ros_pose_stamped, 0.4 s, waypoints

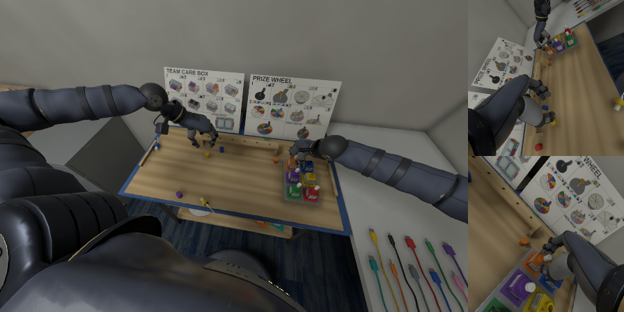R 579 -59 95, 0 0 -100, 89 45 0, 17, tips 16 32 123, 24 63 124, 7 63 125, -10 41 57, -21 40 52. L 431 281 194, 0 0 -100, -58 82 0, 34, tips 14 -22 125, 24 -71 125, 6 -71 126, -10 -40 66, -21 -39 59. Base. Head 23 53. Camera 119 29 625, 56 24 -79, 39 -92 0
right_pose: {position: {x: 0.5786, y: -0.0586, z: 0.0947}, orientation: {x: 0.525, y: 0.851, z: 0.000, w: 0.000}}
right_gripper: {position: 0.0166}
right_thumb: {thumb_x: 0.0156, thumb_y: 0.0316, thumb_z: 0.1234}
right_index: {index_x: 0.0243, index_y: 0.0633, index_z: 0.1244}
right_middle: {middle_x: 0.0073, middle_y: 0.0633, middle_z: 0.1245}
right_ring: {ring_x: -0.0095, ring_y: 0.0412, ring_z: 0.0567}
right_little: {little_x: -0.0214, little_y: 0.0399, little_z: 0.0521}
left_pose: {position: {x: 0.4315, y: 0.2810, z: 0.1935}, orientation: {x: 0.303, y: -0.953, z: 0.001, w: 0.002}}
left_gripper: {position: 0.0338}
left_thumb: {thumb_x: 0.0145, thumb_y: -0.0224, thumb_z: 0.1247}
left_index: {index_x: 0.0238, index_y: -0.0714, index_z: 0.1254}
left_middle: {middle_x: 0.0063, middle_y: -0.0710, middle_z: 0.1255}
left_ring: {ring_x: -0.0097, ring_y: -0.0404, ring_z: 0.0658}
left_little: {little_x: -0.0211, little_y: -0.0390, little_z: 0.0595}
base: {forward: 0.0000, left: 0.0000, turn_left: 0.000}
head: {pan: 0.400, tilt: 0.917}

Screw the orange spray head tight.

right_pose: {position: {x: 0.5797, y: -0.0581, z: 0.0949}, orientation: {x: 0.842, y: 0.540, z: -0.001, w: -0.002}}
right_gripper: {position: 0.0016}
right_thumb: {thumb_x: 0.0186, thumb_y: 0.0569, thumb_z: 0.1124}
right_index: {index_x: 0.0215, index_y: 0.0498, index_z: 0.1199}
right_middle: {middle_x: 0.0053, middle_y: 0.0493, middle_z: 0.1185}
right_ring: {ring_x: -0.0101, ring_y: 0.0428, ring_z: 0.0553}
right_little: {little_x: -0.0213, little_y: 0.0407, little_z: 0.0513}
left_pose: {position: {x: 0.4314, y: 0.2814, z: 0.1935}, orientation: {x: 0.303, y: -0.953, z: 0.001, w: 0.002}}
left_gripper: {position: 0.0337}
left_thumb: {thumb_x: 0.0146, thumb_y: -0.0231, thumb_z: 0.1242}
left_middle: {middle_x: 0.0063, middle_y: -0.0706, middle_z: 0.1253}
left_ring: {ring_x: -0.0097, ring_y: -0.0405, ring_z: 0.0654}
left_little: {little_x: -0.0213, little_y: -0.0395, little_z: 0.0591}
